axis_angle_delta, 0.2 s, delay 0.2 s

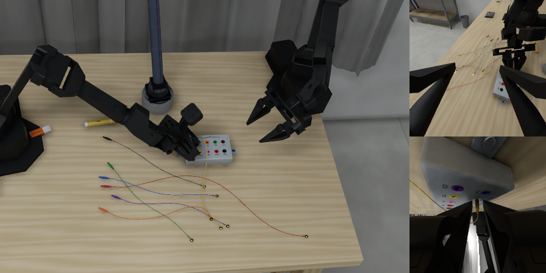R 205 65 50, -24 72 -65, -95 -31 1, 16. L 327 179 217, 18 -84 -52, -98 -15 -9, 66. Camera 1126 -337 1402, -55 25 -80, 30 95 9

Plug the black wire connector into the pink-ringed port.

right position: 0.1 -2.7 2.5; rotation: -0.28 0.67 -0.68 3.4; gripper: 1.5
left position: 0.0 0.0 0.0; rotation: -0.46 -0.29 0.84 0.1
